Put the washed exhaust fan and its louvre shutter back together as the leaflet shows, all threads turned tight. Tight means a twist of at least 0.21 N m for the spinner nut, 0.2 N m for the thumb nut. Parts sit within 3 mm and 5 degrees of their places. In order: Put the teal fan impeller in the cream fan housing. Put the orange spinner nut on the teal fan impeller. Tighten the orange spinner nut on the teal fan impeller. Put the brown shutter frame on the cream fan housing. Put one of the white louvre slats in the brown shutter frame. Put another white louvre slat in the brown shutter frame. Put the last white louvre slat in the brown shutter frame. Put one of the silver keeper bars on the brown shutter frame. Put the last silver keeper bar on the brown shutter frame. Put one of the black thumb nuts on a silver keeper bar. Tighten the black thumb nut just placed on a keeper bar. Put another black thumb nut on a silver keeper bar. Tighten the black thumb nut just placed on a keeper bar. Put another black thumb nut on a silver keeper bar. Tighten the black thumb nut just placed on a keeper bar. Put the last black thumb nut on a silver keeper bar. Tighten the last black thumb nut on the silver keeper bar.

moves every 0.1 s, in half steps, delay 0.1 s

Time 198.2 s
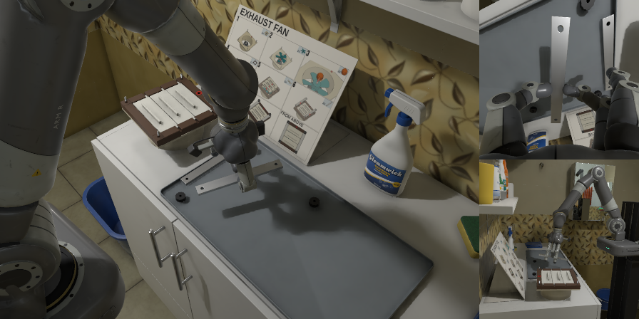C545 R493674421506599512464491593016t500477658i530595676m500516660r470600675e450532358

R445460575505492496500
R445464578505492496500
R443466579505490496500
R440472579504490499500
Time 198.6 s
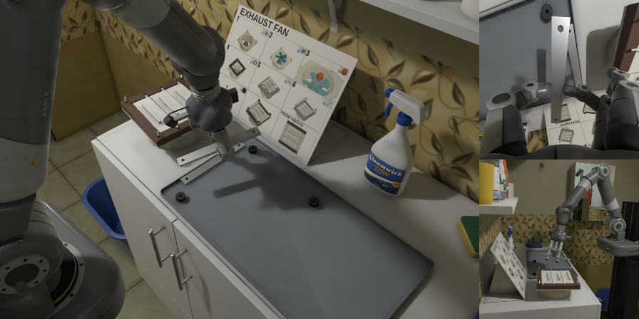C545 R481666438509598515458490590016t500477658i530595676m500516660r470600675e444531361

R442478581503490500500
R441482583501490502500
R441486583501490502500
R440490582500490503500
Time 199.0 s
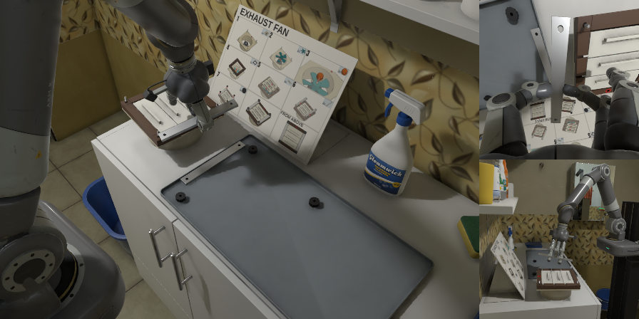C545 R468661456508598517452489587016t500477658i530595676m500516660r470600675e443534369

R440492582498490504500e513528551
R440498585495490504500
R440504585494490505500
R440508585491490508500
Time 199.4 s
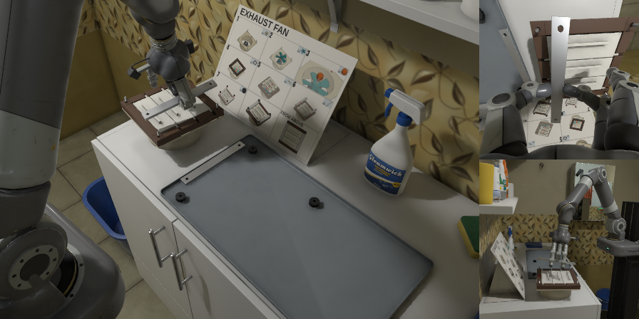C545 R454660475504599514445490583016t500477658i530595676m500516660r470600675e445541383

R443512582488492507500
R451516573489492506500
R458518562492492506500
R468518544494494505500
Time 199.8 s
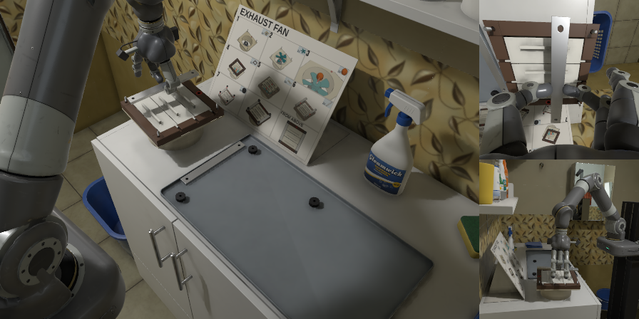C545 R443662490499600506441494581016t500477658i530595676m500516660r470600675e445551396

R481518528497496503500
R490510513
R497502503
hold
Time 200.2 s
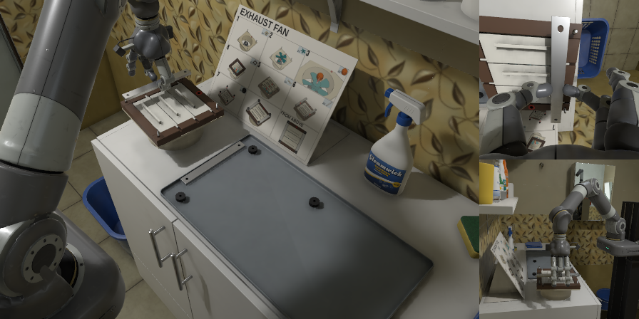C545 R438666497497600503439496579016t500477658i530595676m500516660r470600675e444558404

hold
R492500512497502500500
R483500524496502498500
R482504525
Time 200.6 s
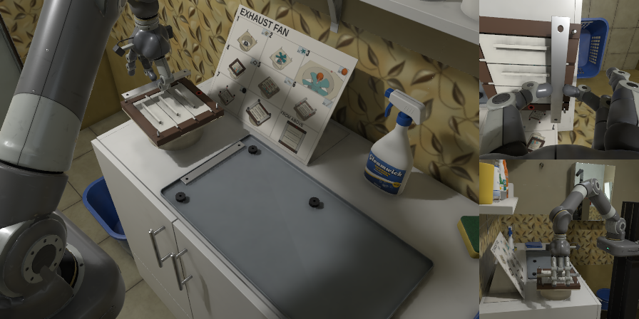C545 R437666498497600502439496579016t500477658i530595676m500516660r470600675e442561406

R487508519499500498500
R495510509
R500512503
R500508500
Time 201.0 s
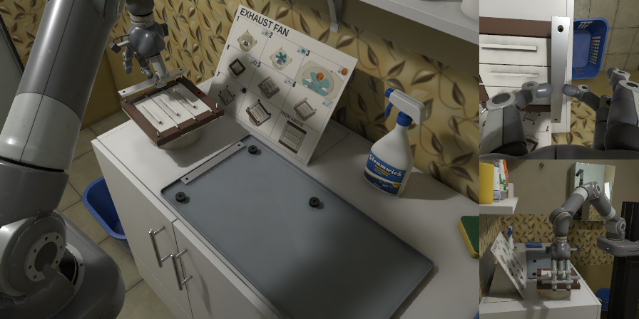C545 R435668502498600501439498579016t500477658i530595676m500516660r470600675e441564409

R499508498
R500510500
R500512500
R500514500
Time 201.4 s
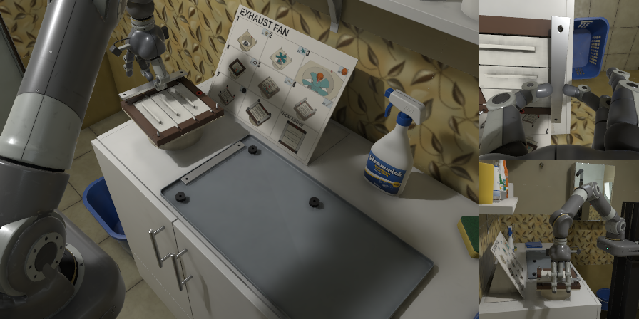C545 R435670502498600501439498579016t500477658i530595676m500516660r470600675e441565410

R502514499
R502512499
R500508500
hold
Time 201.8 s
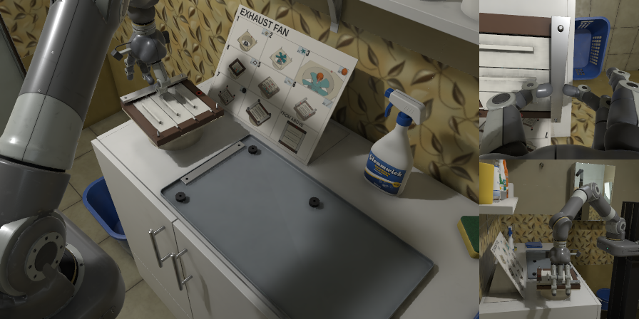C545 R435673502498600501439498579016t500477658i530595676m500516660r470600675e442566410

hold
hold
R500500500499500498500t500503498m500496498
Rt500500499m500499500
Rt500498500m500502500
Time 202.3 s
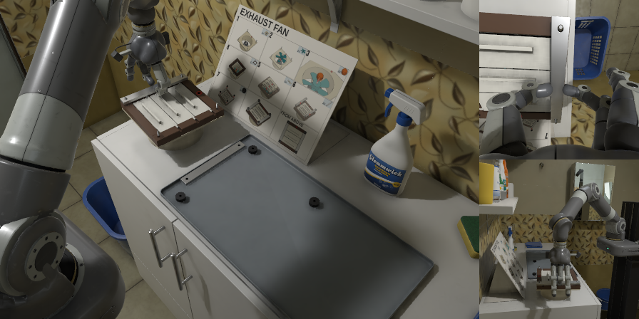C545 R435673502498600500439499579016t500477658i530595676m500516660r470600675e441566411

R502498499t500497500m500503500
Rt500495500i500502499m500506500r500502499
Rt500495500i500515492m500509500r500513492
Rt500497500i500519489r500514491
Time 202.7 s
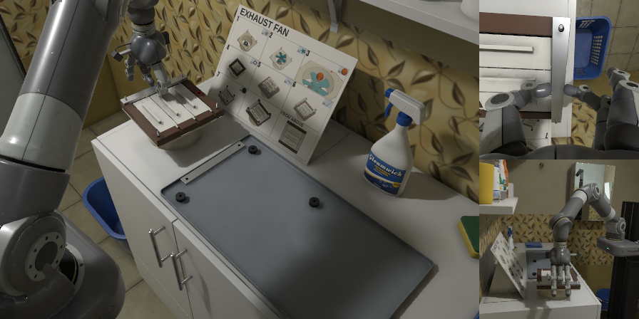C545 R435673502498600500439499579021t500474658i530595676m500519661r470600675e441566411

Rt500499500i500519488r500513491
Ri500516489r500512491
Ri500512491r500511491
Ri500508493r500509493
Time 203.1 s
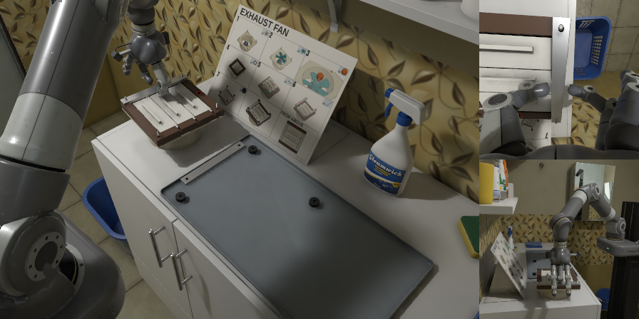C545 R435673502498600500439499579031t500472658i530619662m500526661r470617663e441566411

hold
Ri500504496r500503498
Ri500503497
Rt500501500i500503497
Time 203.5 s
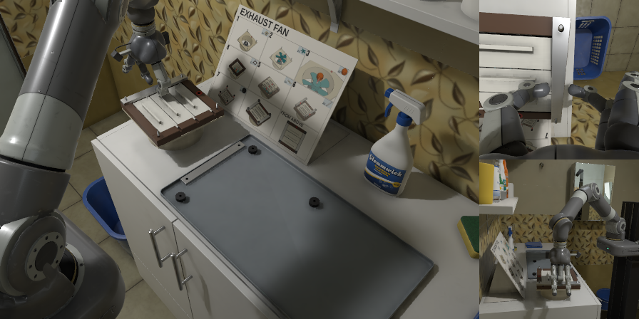C545 R435673502498600500439499579031t500472658i530620661m500526661r470624658e441566411

R500484500i500503497r500501499
R500458500i500503497r500502498
R505438493504508499500t500492500i500506494m500508500
R513434484509522498500t500488506m500516511
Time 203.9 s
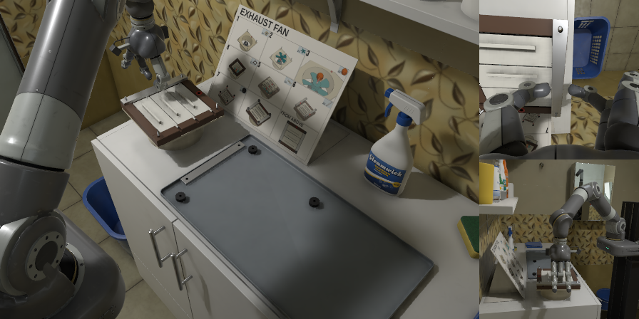C545 R435666502499600502441498581032t500472658i530618663m500527661r470623659e441562408

R521446478512530498500t500480516m500518516
R524470476513532500500t500480517m500514513
R525488477513534500500m500510508
R525496477513534500500t500493505
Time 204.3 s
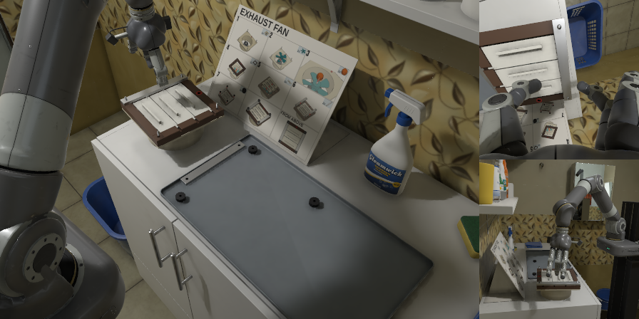C545 R440658497501599512463490592074t500450674i530619662m500547676r470623659e440551398

R524498476514534501500t500497502m500504502
R524500476514534501500t500500499
R524502476513534503500
R524502476513534503500t500501499
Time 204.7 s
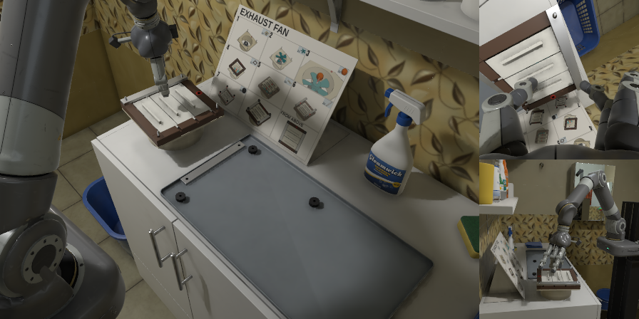C545 R445658492504598521488479597080t500447676i530619662m500551678r470623659e439544390

R524502476511534504500
R525502474511534507500
R527502476511534507500
R527502476511536507500
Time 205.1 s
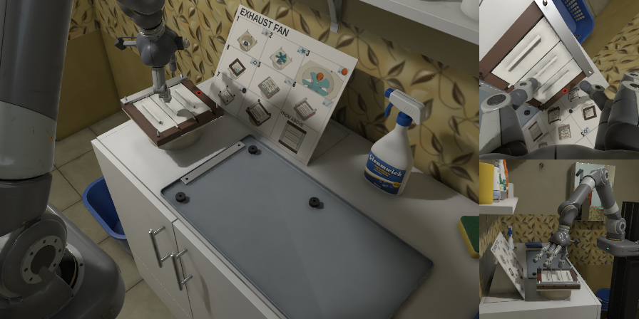C545 R451658487507596528515471594080t500447676i530619662m500551678r470623659e438540384

R524502476509536508500
R524504476506534508500
R527504476506534508500
R527504476508534509500
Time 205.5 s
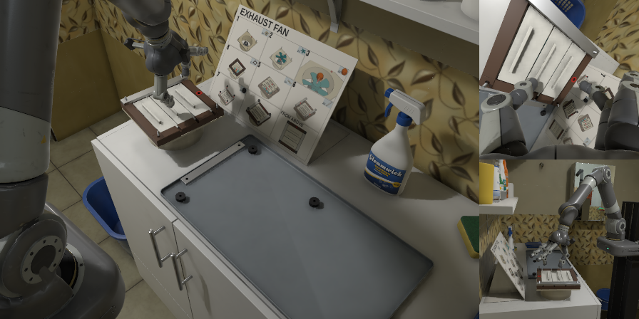C545 R457659481509594532542467585080t500447676i530619662m500551678r470623659e436537380

R525504477508534509500
R527506476505534509500
R524506476503534510500
R527504476503536510500
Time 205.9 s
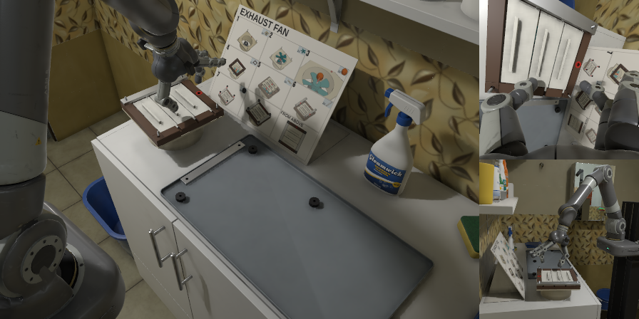C545 R462660476511594534565468569080t500447676i530619662m500551678r470623659e435535377

R527506476503536510500
R525506477503534510500
R527506476502534509500
R527506476500536510500
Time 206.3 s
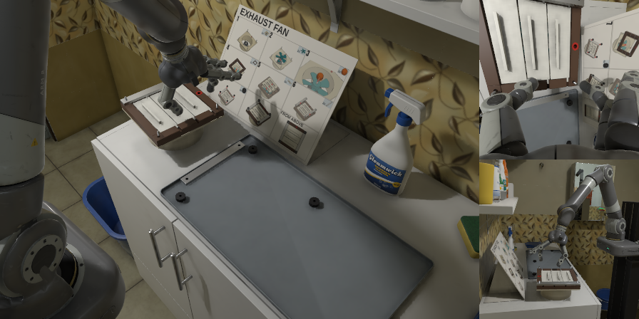C545 R468662471512594533584473547080t500447676i530619662m500551678r470623659e435535376

R525506477500536510500
R525508477500534510500
R525508477500534510500
R527508476499536511500
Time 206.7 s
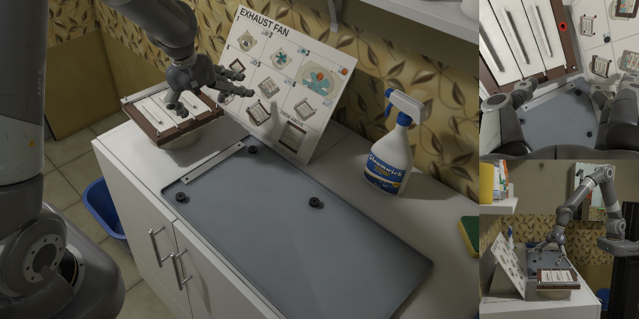C545 R474663466513595530595480522080t500447676i530619662m500551678r470623659e435534376

R525508477498536510500
R525510477496534508500
R525510477495534509500
R526510479495534509500
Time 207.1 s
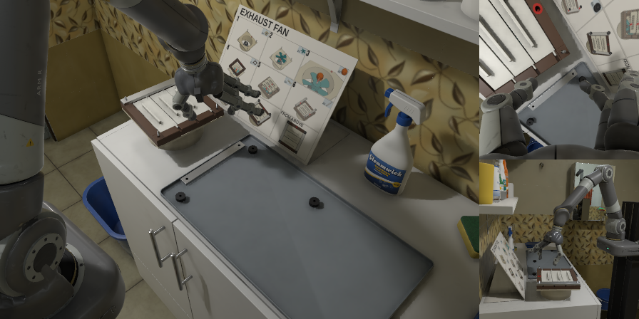C545 R480665460513596523599488496080t500447676i530619662m500551678r470623659e435535377

R528510480495536509500
R525510480493536508500
R524512478491534508500
R524512478491534508500
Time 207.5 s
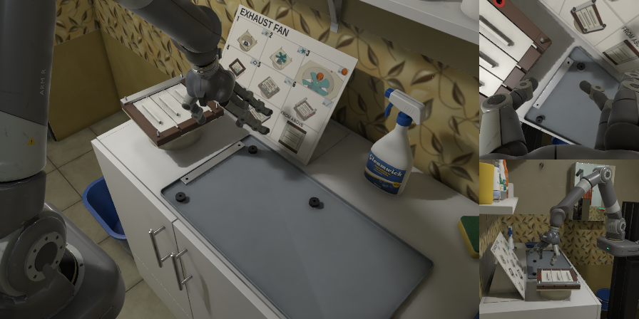C545 R485668456512598515595493469080t500447676i530619662m500551678r470623659e436537381

R525512480489534506500
R525512480488534504500
R525514480488534504500e512518524
R525518480487534506500
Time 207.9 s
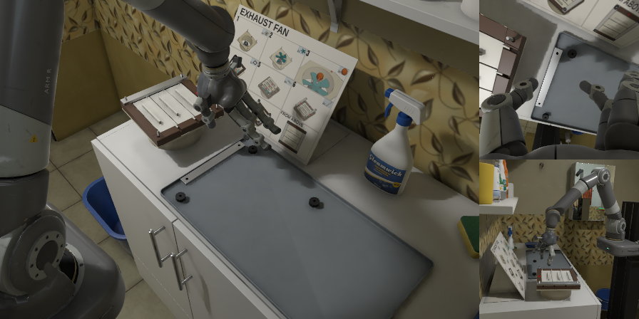C545 R490670451510599506585494448080t500447676i530619662m500551678r470623659e437540385

R523522481488532504500
R520526484488528502500
R516528487490522500500
R511532491494516499500
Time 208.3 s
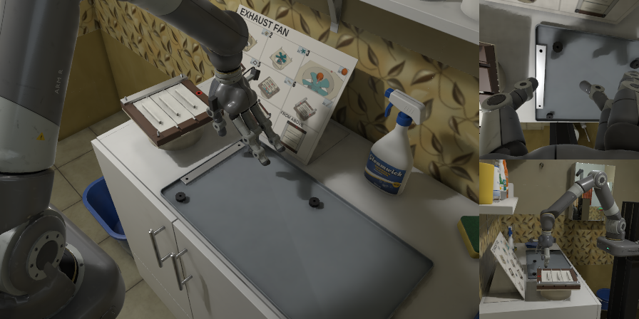C545 R495676447507600494570490429080t500447676i530619662m500551678r470623659e440546392

R506526495497508500500
hold
R500502500500500500500
hold
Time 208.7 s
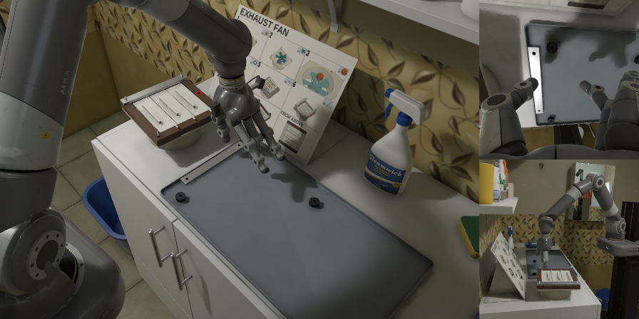C545 R496680446507599492567489427080t500447676i530619662m500551678r470623659e441548395

hold
R476504476
R448508452
R430510436
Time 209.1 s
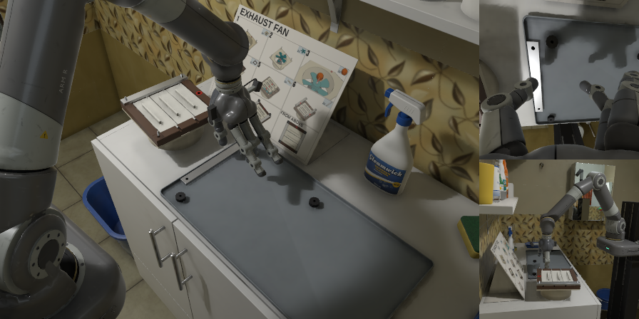C545 R491681441507599492567490427080t500447676i530619662m500551678r470623659e438545392

R424512428
R422514426
R424514428
R435518439
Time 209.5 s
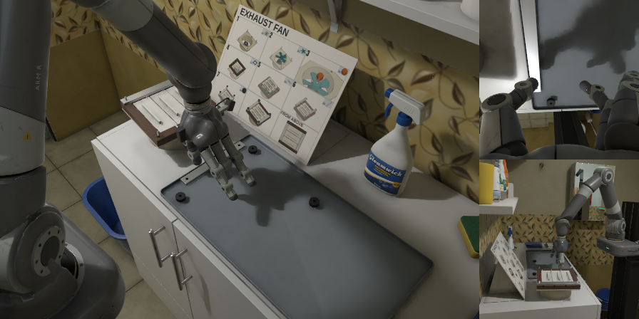C545 R474684425507599493567490427080t500447676i530619662m500551678r470623659e430537383

R449520453
R469524471
R486528486
R496524495
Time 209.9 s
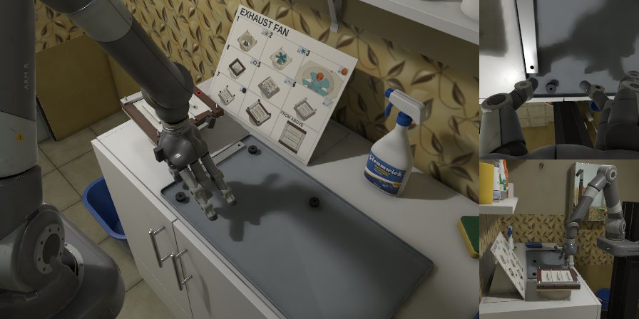C545 R466689418507599492568489427080t500447676i530619662m500551678r470623659e428537382

R500518500
R501510502
R503506503
R505504503
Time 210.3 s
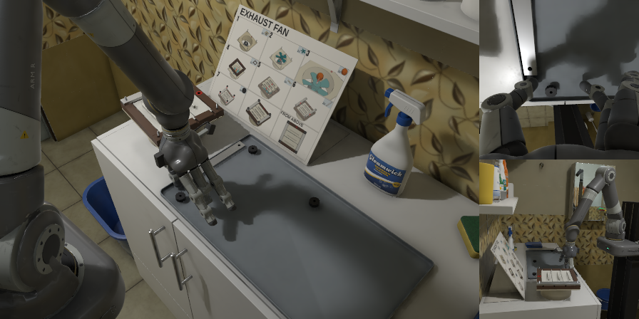C545 R466692418507599492567489427080t500447676i530619662m500551678r470623659e429538385

R507502502
R508502501
R507502497
R507502497
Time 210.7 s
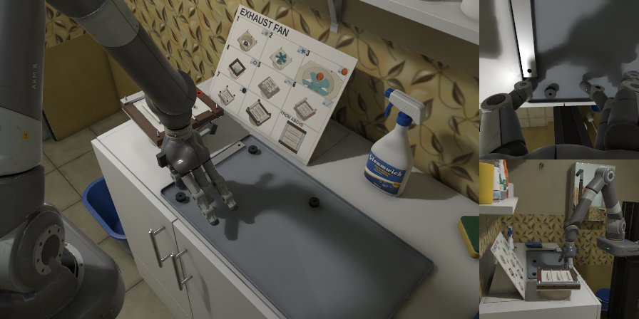C545 R467692419506600492568490427081t500446676i530619662m500551678r470623659e430539385

R506502495
R508500494
R508500494
R506498495t500502501
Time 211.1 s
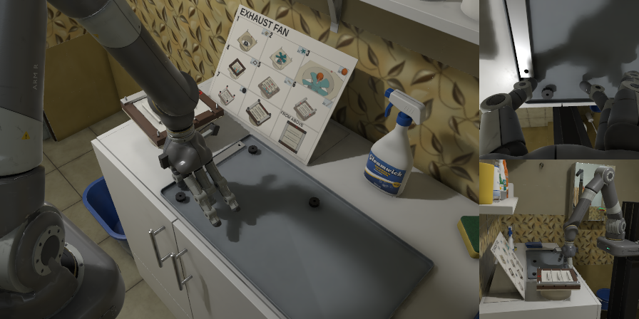C545 R469692418507600492568490427081t500446676i530619662m500551678r470623659e430538384

R505494496t500502501
R502484496t500502500
R497474497t500501500
R495470497t500500499
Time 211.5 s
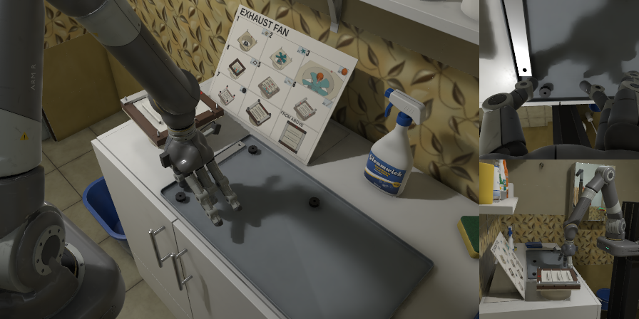C545 R469689417507599492568490427079t500448676i530619662m500551678r470623659e429537382

R497472497t500499500
R499484498
hold
hold
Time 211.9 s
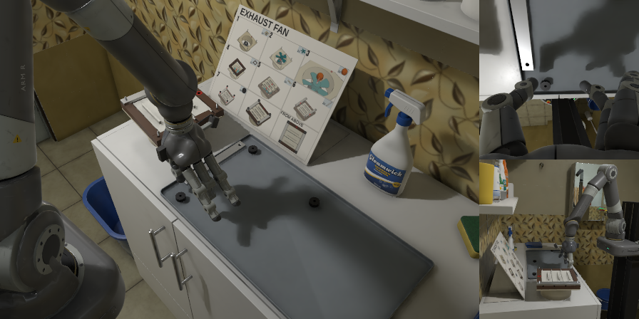C545 R469685416507599492567490427080t500447676i530619662m500551678r470623659e428535378

hold
R518498522
R538494547
R552494564
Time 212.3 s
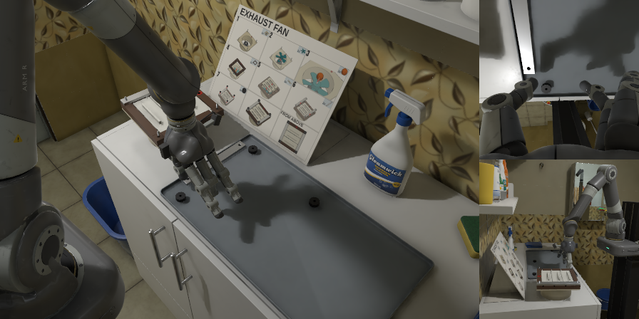C545 R473684421507599492568489427080t500447676i530619662m500551678r470623659e429536381

R557494570
R551492567
R544494557
R534496545502500499500
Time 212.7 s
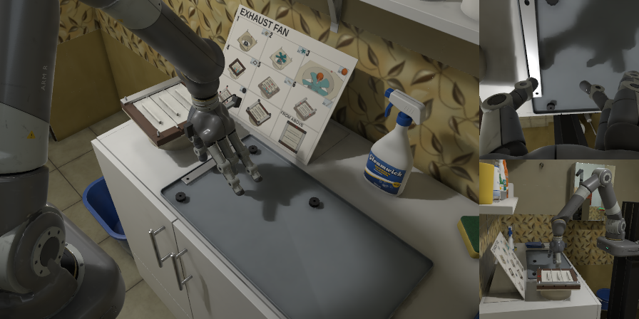C545 R484683436507599492567489427080t500447676i530619662m500551678r470623659e434543390

R525496531
R513498516
hold
R500500500
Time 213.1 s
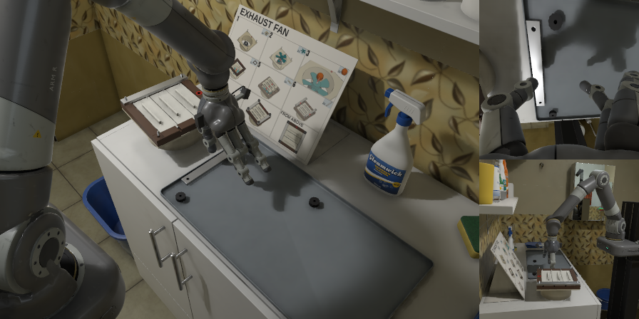C545 R487682440507599492567489427080t500447676i530619662m500551678r470623659e436545392

hold
R500502500
R497518503e509506505
R494536505500498500500
R497534503
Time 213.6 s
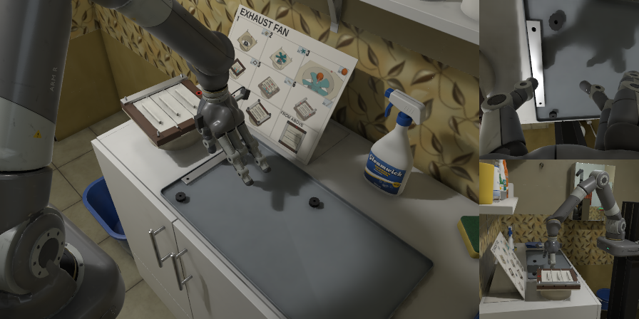C545 R486685440507599492567489427080t500447676i530619662m500551678r470623659e437546394

R498522501
R499514498
R500510500
R502510499
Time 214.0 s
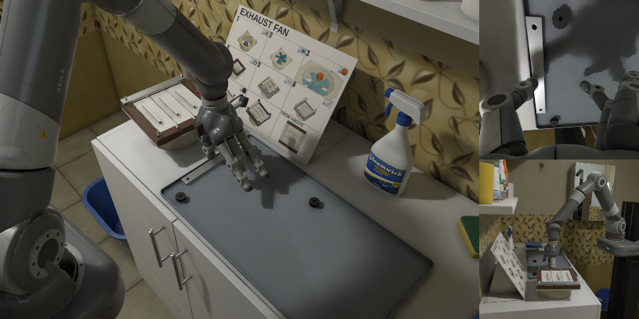C545 R486689441507599493568490427080t500448676i530619662m500551678r470623659e438548395

R503510497
R503512497
R502512496
R503512495
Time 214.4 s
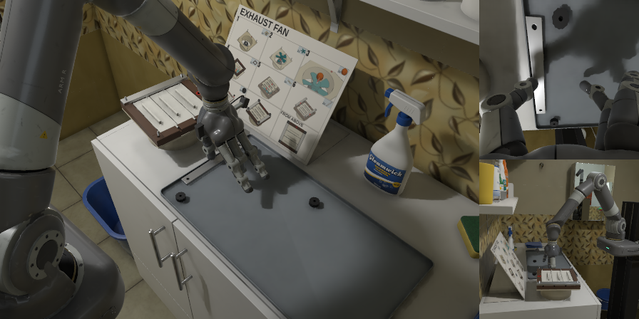C545 R486690441506600494568492427080t500447676i530619662m500551678r470623659e439548394

R505512493
R510512490
R513512484
R516510482t500504500
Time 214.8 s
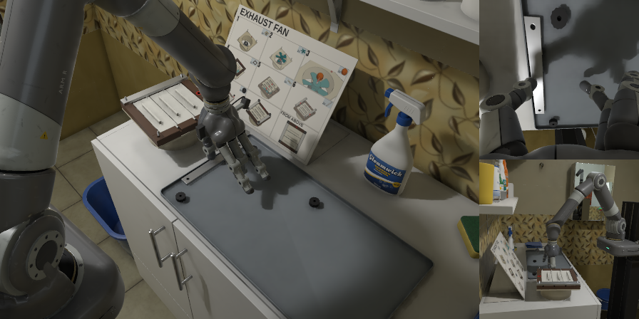C545 R487690440506600495568492428084t500443676i530619662m500551678r470623659e440547394

R516510479
R515508483
R515508483t500505500
R516506482
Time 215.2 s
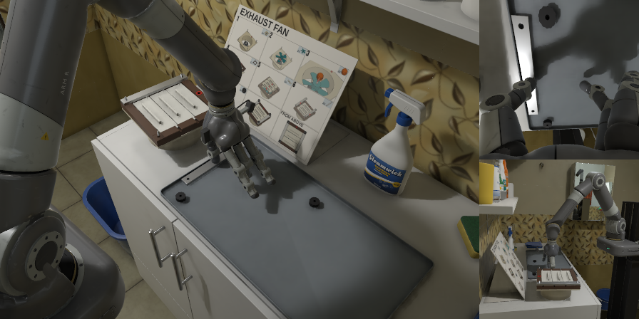C545 R490690436506600494568492427083t500444675i530619662m500551678r470623659e442547393

R516506482t500505501
R513506484t500504501
R515506483
R515506480
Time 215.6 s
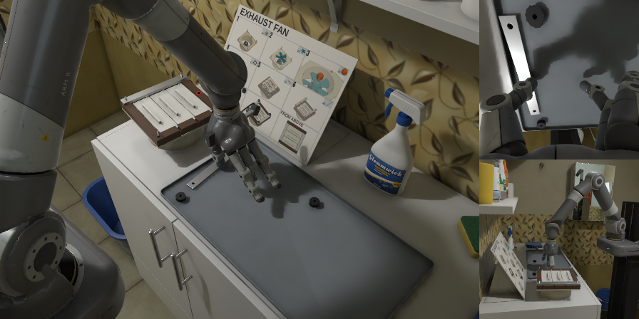C545 R493690433506600494568491427081t500447676i530619662m500551678r470623659e443547392

R513506484t500502500
R507496492t500499500
R502490499t500498500
R497488503
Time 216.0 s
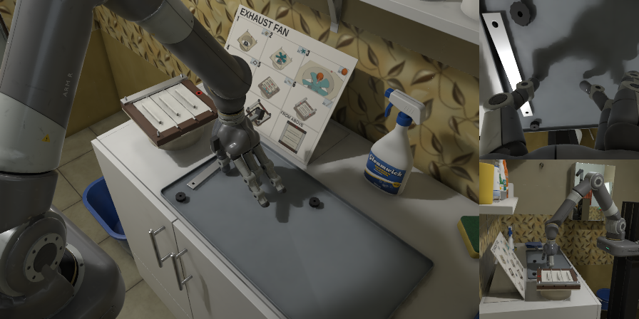C545 R496691430507599493568490427077t500450676i530619662m500551678r470623659e444547392

R495490504t500504496m500496500r500502498
R494494505t500510489m500488488
R493498508501500502500t500512485
R492504509t500513485m500487484
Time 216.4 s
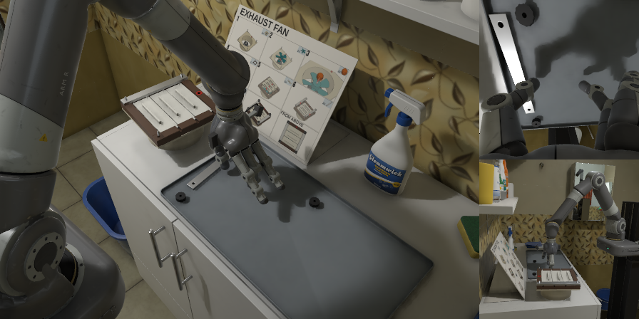C545 R494689431507599492568490427063t500455671i530619662m500542673r470622659e442546391

R492506509t500510490m500489491
R490506510m500490494
R490506510503500500500m500498498
R492506509t500502499m500497499
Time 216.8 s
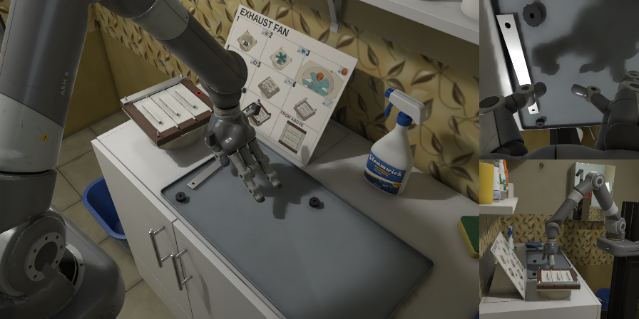C545 R492690434506600493568490427038t500467658i530619662m500529660r470622660e442547392

R493506508t500502501
R490506510501500502500t500493507i500505496m500495499r500502498
R490506510t500502501i500506495m500499500r500504496
R492506509i500503497
